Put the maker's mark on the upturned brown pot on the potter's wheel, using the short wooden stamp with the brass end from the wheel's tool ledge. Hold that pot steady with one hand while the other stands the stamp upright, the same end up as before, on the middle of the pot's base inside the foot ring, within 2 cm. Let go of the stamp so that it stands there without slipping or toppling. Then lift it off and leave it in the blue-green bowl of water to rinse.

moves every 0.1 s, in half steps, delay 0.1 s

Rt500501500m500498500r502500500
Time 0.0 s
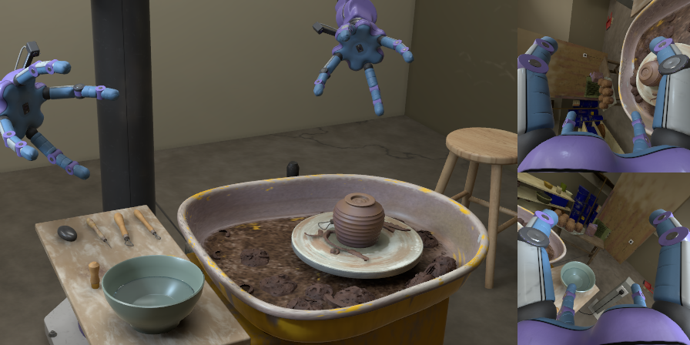C523 R421621589587507451451522416196t500390679i609500679m500609679r391500679 L564629703497529404411542516195t500610679i610500679m500390679r390500679

Rt500505501m500492502r508500502
Rt500529508m500481505r519500505
Rt500529508m500481505r519500505
Rt500529506m500481504r519500504
Rt500530502m500481503r519500503
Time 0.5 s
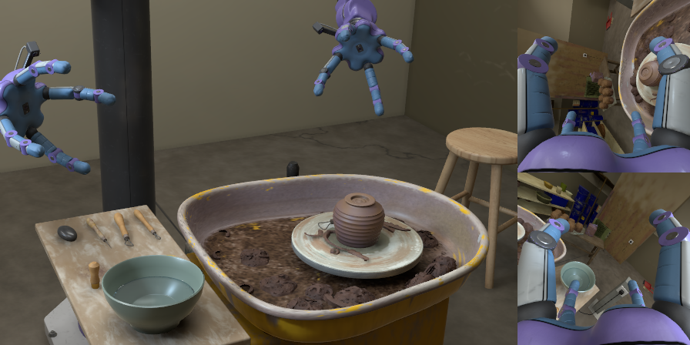C523 R421621589587507451451522416160t500414686i609500679m500593683r407500683 L564629703497529404411542516195t500610679i610500679m500390679r390500679

Rt500530500m500481502r519500502
Rt500528498m500481501r519500501
Rt500519497m500481500r519500500
Rt500513496m500481499r519500499
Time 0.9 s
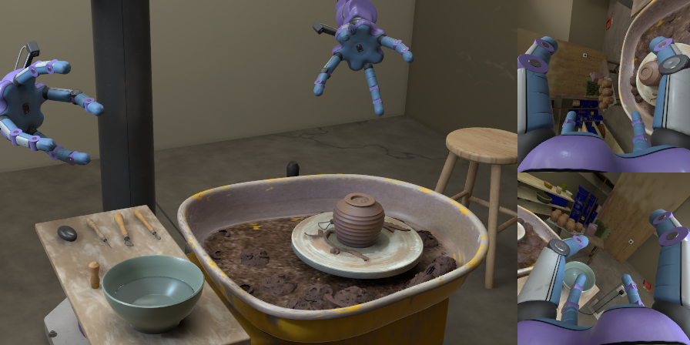C523 R421621589587507451451522416100t500451687i609500679m500571686r429500686 L564629703497529404411542516195t500610679i610500679m500390679r390500679

Rt500509495m500481498r519500498
Rt500509494m500482497r518500497
Rm500482496r518500496
Rm500483495r518500495 Lt500499500i499500500m500501500r501500500
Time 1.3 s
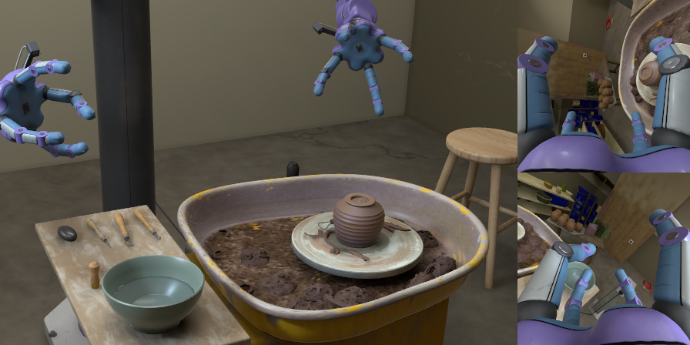C523 R421621589587507451451522416061t500467681i609500679m500547684r453500684 L564629703497529404411542516195t500610679i610500679m500390679r390500679

R499506502502500501500m500488496r517500494 L501504498t500488500i488500500m500512500r512500500
R500514503502502504500r517500493 L502510497501502498500i488500500m500512500r512500500
R499524504502504507500r516500492 L504518495504506495500t500490500i489500500m500511500r511500500
R500532507503504510500r516500492 L503526492505508494500t500494500i489500500m500511500r511500500
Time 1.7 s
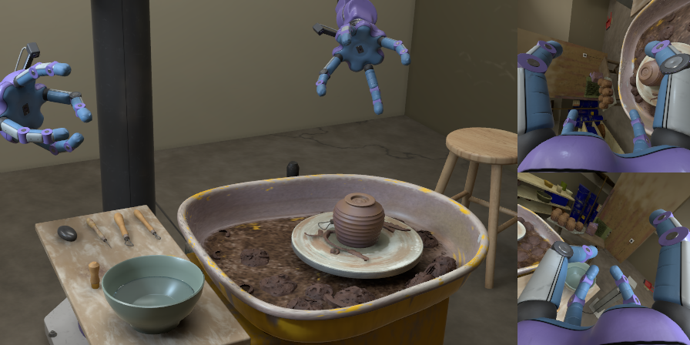C523 R421622590587508451450522416041t500470679i609500679m500531679r474500677 L564630702497529404411543516179t500600679i600500679m500400679r400500679

R498542509506504512500r515500491 L504532491505508494500t500495500i489500500m500511500r511500500
R499548512507506515500r515500490 L506538489505508494500t500495500i496500500m500504500r504500500
R499554512507508518500r514500490 L508544489509510492500t500493500i496500500m500504500r504500500
R498556513507508518500r513500489 L510548487510510490500t500501500i494500500m500506500r506500500
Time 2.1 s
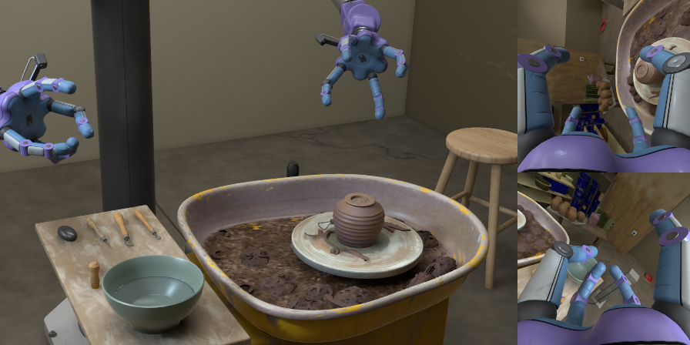C523 R420630591584515449447521418041t500470679i609500679m500530679r491500668 L565635701493532405414546522162t500593679i589500679m500411679r411500679

R498558513509508519500r513500488 L510550487510512490500t500490501i476500500m500524500r524500500
R498560513509508519500r512500488 L508552486509512492500t500497500i499500500m500501500r501500500
R499560512509506519500r511500487 L508552486510512490500t500489500i492500500m500508500r508500500
R498562513509506519500r510500487 L508552486508512489500t500502499i511500499m500489499r489500499
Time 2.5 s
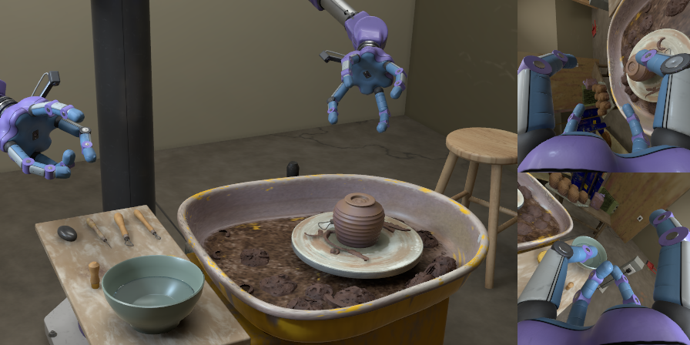C523 R420644594578530445438517423041t500470679i609500679m500530679r510500652 L566647698487539409420550533139t500584680i575500680m500426680r426500680

R498560513509508519500r510500486 L508550486508512489500m500492499r492500499
R498560513509508519500r509500486 L508552486510512490500
R499560512509508519500r508500486 L509552484510512490500i504500500
R499560512509508519500r505500488 L509550484510512490500
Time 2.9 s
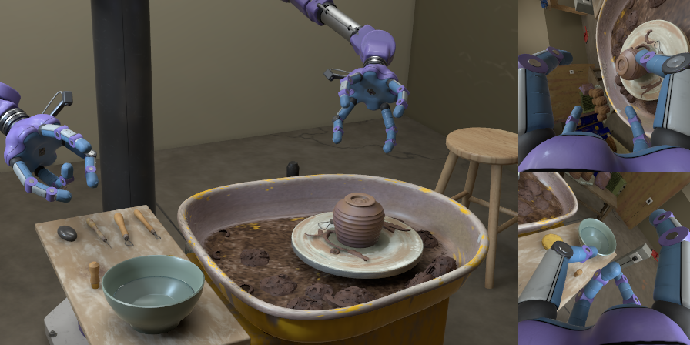C523 R419656596571541443433513427041t500470679i609500679m500530679r521500638 L567657695483544412427554541149t500585679i583500679m500416679r416500679

R499558512507508518500r503500491 L508548486509510492500
R499558512507506518500r501500493 L507544488509510492500
R499554512508506516500r500500494 L506540489509510492500
R499548512507506515500r499500494 L506536489508508493500
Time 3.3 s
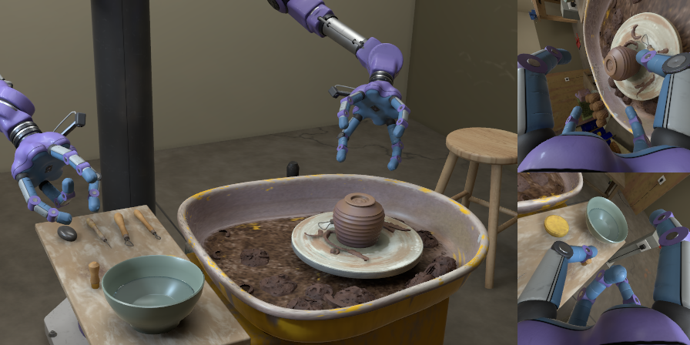C523 R419669599562553442428508431041t500470679i609500679m500530679r527500624 L569668692479550416434556550152t500586679i586500679m500415679r415500679

R500544510506506512500r499500494 L504534491506506492500
R501538508506506512500r499500495 L504530491505506494500
R500534507504504511500 L505526494506506495500
R498528506503504510500 L503522492505506496500
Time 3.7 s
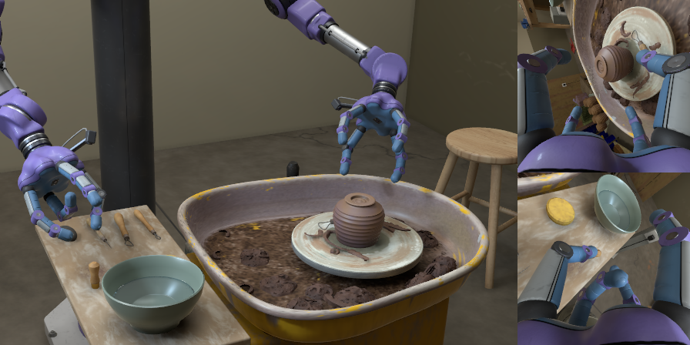C523 R419679601554561442425504434041t500470679i609500679m500530679r526500616 L570676690477555420441557557152t500586679i586500679m500415679r415500679

R499524504504504508500r500500499 L502518494504504495500
R500518503 L504514495502502497500
R500512503502502504500 L501510498502502497500
hold
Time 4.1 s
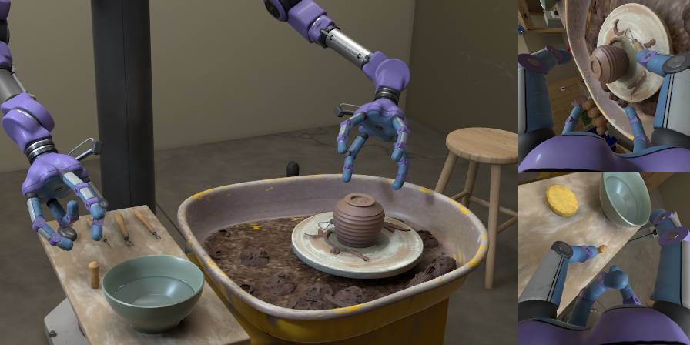C523 R418685602548566442423500436041t500470679i609500679m500530679r526500614 L571680689475558422445557560152t500586679i586500679m500415679r415500679

hold
R500500500 L500502497t500497500i499500500m500502500r502500500
R504506495 L497510488t500492500i495500500m500506500r506500500
R507512490 L492520477t500494500
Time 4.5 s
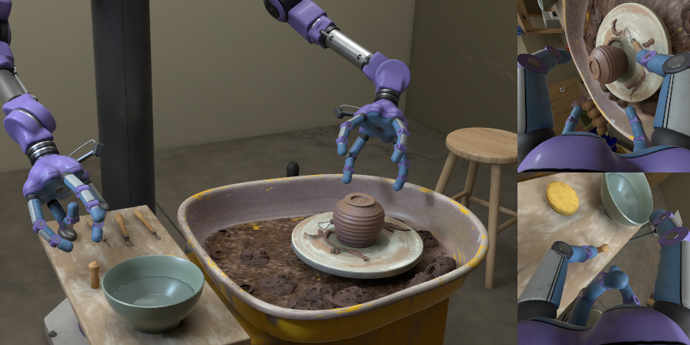C523 R418686602547567442422500437041t500470679i609500679m500530679r526500613 L571681688475559423446557561151t500585679i586500679m500415679r415500679

R511516486 L489530467t500497500i495500500m500506500r506500500
R512516484 L489534462i495500500m500506500r506500500
R513518482 L487536460i495500500m500506500r506500500
R515518483 L487534460t500498500i495500500m500506500r506500500
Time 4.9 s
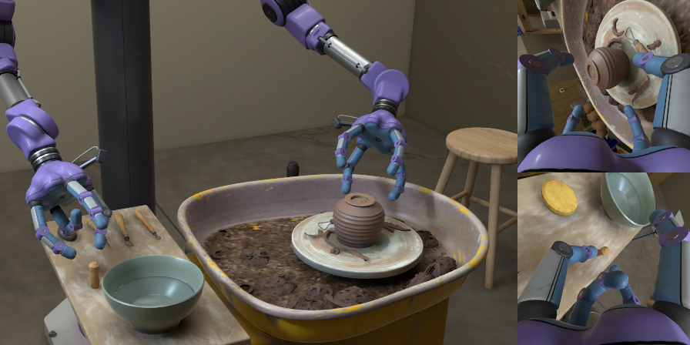C523 R420689600547567442422500437041t500470679i609500679m500530679r526500613 L569687682475559423446557561138t500580679i580500679m500422678r422500678

R513520485 L487534460t500497500i495500500m500505500r505500500
R512518484 L487534460t500496500i495500500m500505500r505500500
R511516486 L487534463t500496500i495500500m500505500r505500500
R510514487 L489530467t500495500i495500500m500505500r505500500
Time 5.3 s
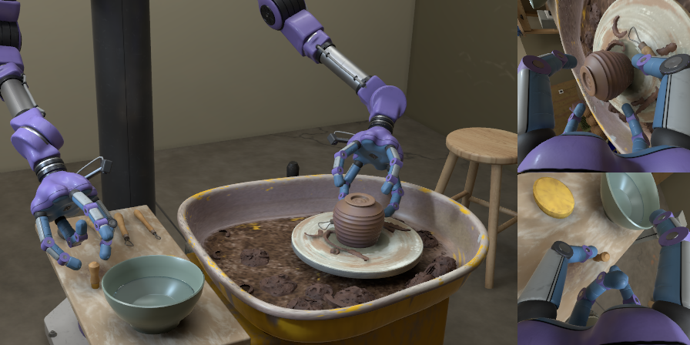C523 R423693596547567442422500437041t500470679i609500679m500530679r526500613 L566694674475558423446558561129t500577679i574500679m500429678r429500678

R507512490 L490524473t500495500i495500500m500505500r505500500
R506510492 L493518480t500495500i495500500m500505500r505500500
L496510489t500495500i495500500m500505500r505500500
Lt500495500i495500500m500505500r505500500
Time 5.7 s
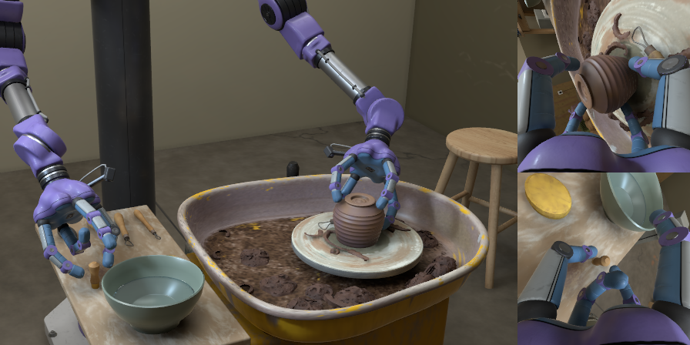C523 R425695594547567442422500437041t500470679i609500679m500530679r526500613 L564699668475558423446558561118t500572679i569500679m500434679r434500679

L500500500t500495500i495500500m500505500r499500500
Lt500501500i495500500m500505500
Rt500512500m500492500 Lt500493499i490500499m500510499r511500499
Lt500479496i473500493m500527493r530500493
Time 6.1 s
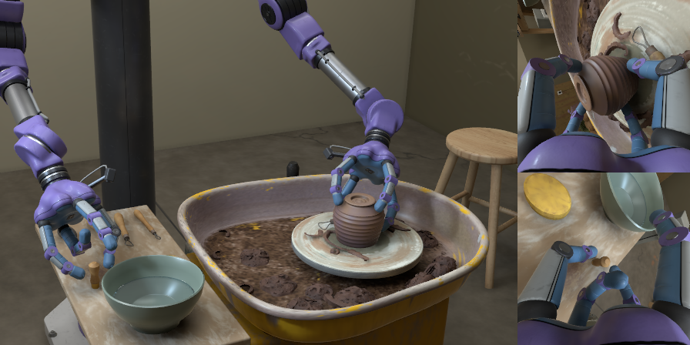C523 R425696594547567442422500437040t500471679i609500679m500530679r526500613 L564700667475559423446557561110t500568679i564500679m500438679r435500679

Rt500510500m500492500 Lt500467491i457500485m500542485r545500485
Rm500492500 Lt500466491i454500484m500545483r547500483
Rm500492500 Lt500467491i455500484
Lr546501483
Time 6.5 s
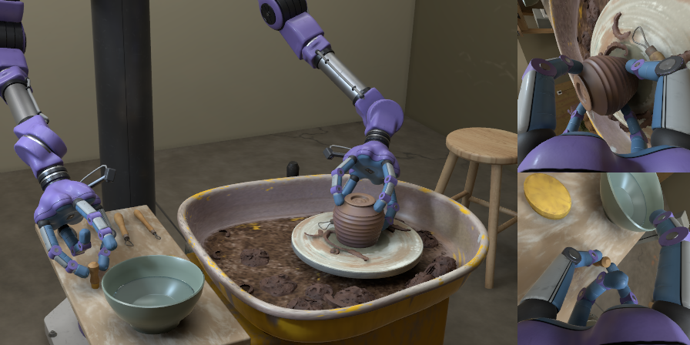C523 R425696594547567442422500437020t500482679i609500679m500521680r526500613 L564700667475559423446557561105t500565678i562500678m500440678r438499678

Rm500495499
Rt500501499m500493497
Rt500502498m500491496
Rt500503497m500490495
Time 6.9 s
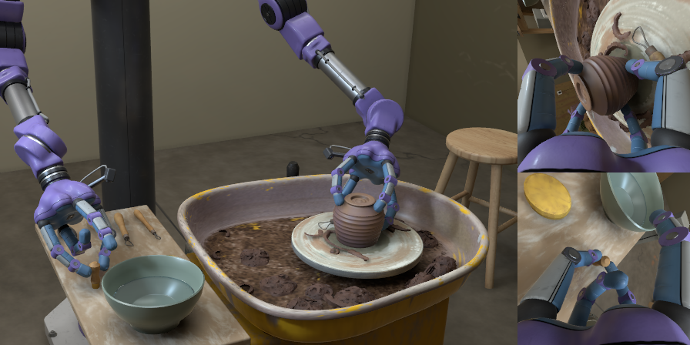C523 R425696594547567442422500437016t500481680i609500679m500517680r526500613 L564700667475559423446557561105t500565678i562500678m500440678r438499678

Rt500505496m500490494
Rt500507496
Rt500509497m501492495
R500498500
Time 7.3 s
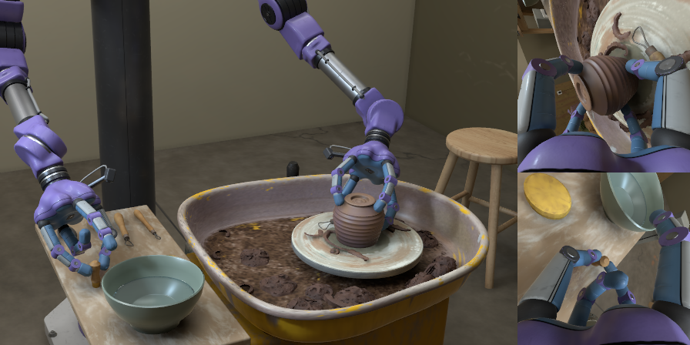C523 R425696594547567442422500437014t500481678i609500679m500514678r526500613 L564700667475559423446557561105t500565678i562500678m500440678r438499678

R500480500 L500492500m498544483r546502483
R502458501 L500482500
R511432506 L500468500
R523418512500496500500 L502454497
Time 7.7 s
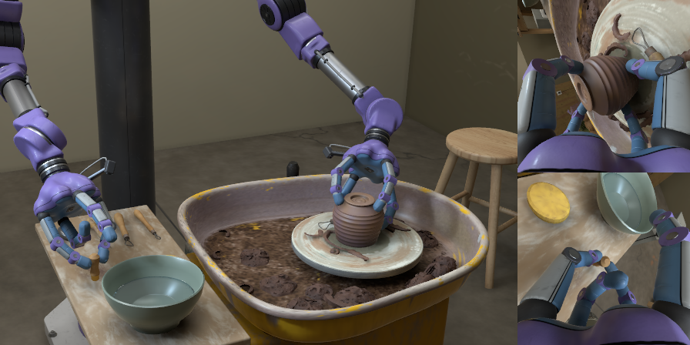C523 R425692594547567442422500437013t500483679i609500679m500516679r526500613 L563699668475559423446557562105t500566678i561500678m499441678r437501678

R543426522500484500500 L500448497
R562444531500470500500 L491450498
R575460536501462498500 L480454493499506502500i457501484m501543483
R580472539501460498500 L472464487499512502500
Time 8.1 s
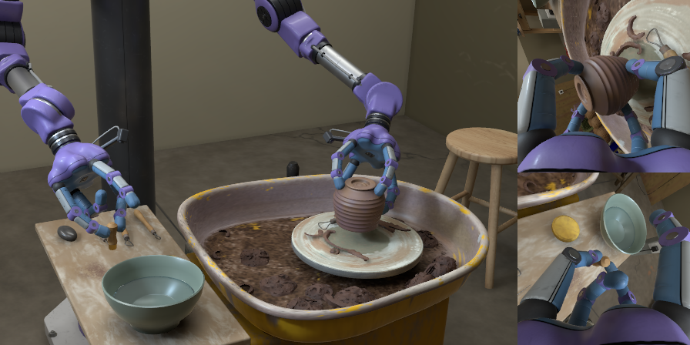C523 R434677598552567447430499429013t500483679i609500679m500516679r526500613 L563689667476559423446557562105t500566678i561500678m499441678r437501679

R582478541501460498500 L464476481499516502500
R584478542501460498500 L460486480499520502500
R584478542500460500500 L457494481499522502500
R584478542500460500500 L458498479499522502500
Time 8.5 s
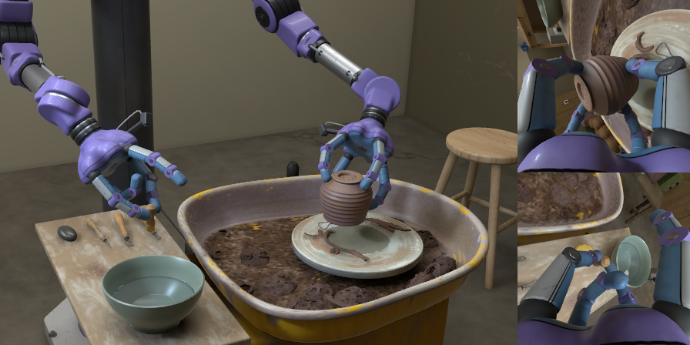C523 R451672608565567464452500412013t500483679i609500679m500516679r526500613 L556684664467559426452557567105t500566678i561500678m499441678r437501679

R584476542501460498500 L457500481500522500500
R585476540503460500500 L458498479500522500500i457502484r547500482
R586478541503460500500 L459498482500522500500
R586478541503460500500 L459498482500522500500
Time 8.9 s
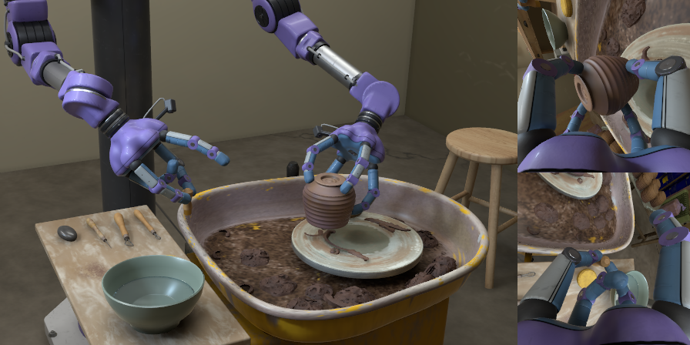C523 R471666618573567486481499402013t500483679i609500679m500516679r526500613 L545684659455559433465557574105t500566678i561500678m499441678r437501678

R584478542501460498500 L457498481500522500500
R584476542501460498500 L458498479500520500500
R586476541502460501500 L460500480499520502500
R586476541502462501500 L463498483499520502500
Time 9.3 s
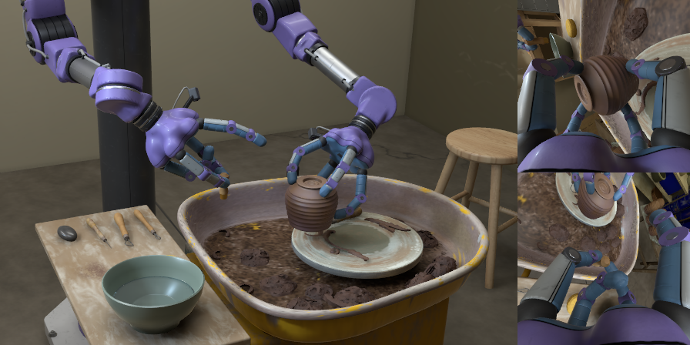C523 R486662627574567504506499400013t500483679i609500679m500516679r526500613 L537685656446559440476557578105t500566678i561500678m499441678r437501678

R586478541501462498500 L466498482502518501500
R584482542501462498500 L469498485502516501500
R577492540502462501500 L475500487500514500500
R571502538502466501500 L480500490500512500500
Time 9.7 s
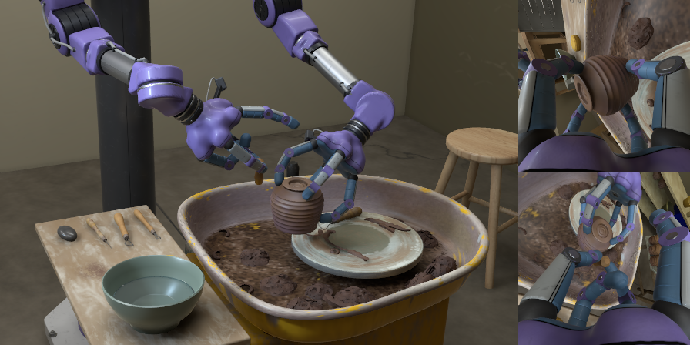C523 R506658638569567527536500407013t500483679i609500679m500516679r526500613 L528685652438559448487557581105t500566678i561500678m499441678r437501678

R561512535500470500500 L482496491500508500500
R550520530500476500500 L486498495500506500500
R537520525500482500500 L492498497500504500500
R524516515500488500500 Li457503484
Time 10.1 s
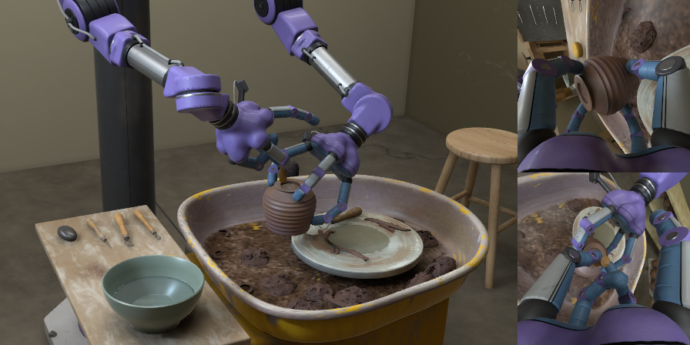C523 R518661646562567541555500416013t500483679i609500679m500516679r526500613 L525685651435559452492557581105t500566678i561500678m499441678r437501678

R511510508500492500500
hold
hold
hold
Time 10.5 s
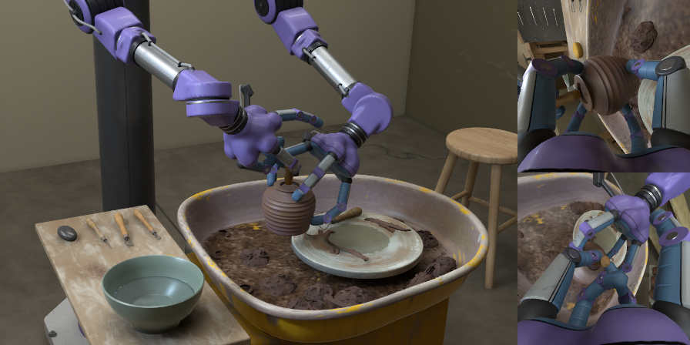C523 R520663647560567544559500419013t500483679i609500679m500516679r526500613 L525685650435559452492557582105t500566678i561500678m499441678r437501678

hold
R502504501
R503508502
R503510502
R503508500
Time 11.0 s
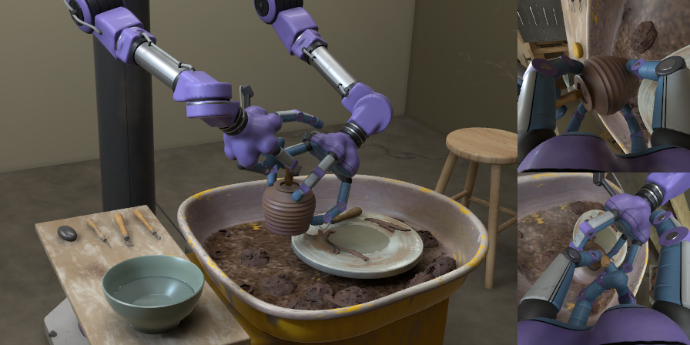C523 R520663647560567544559500419013t500483679i609500679m500516679r526500613 L525685650435559452492557582105t500566678i561500678m499441678r437501678

R503508500
R500508500
R499508502
hold
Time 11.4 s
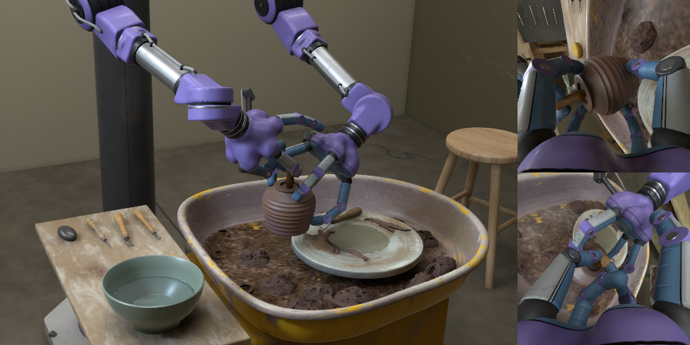C523 R521665647560567544559500419013t500483679i609500679m500516679r526500613 L525685650435559452492557582105t500566678i561501678m499441678r437501678

hold
R500500500 L500498500
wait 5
Rt500490499m500508501
Li457503485m501542484r548500482
